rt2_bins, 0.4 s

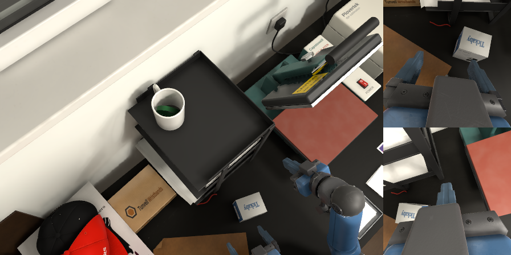R 553 -278 919, 70 -9 -71, -13 -99 0, 0. L 475 -40 857, 69 -17 -70, -24 -97 0, 94. Camera 555 106 1891, 26 -23 -94, -66 -76 0

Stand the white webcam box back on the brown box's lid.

0 128 128 128 128 128 128 255 111 96 114 128 129 104 0
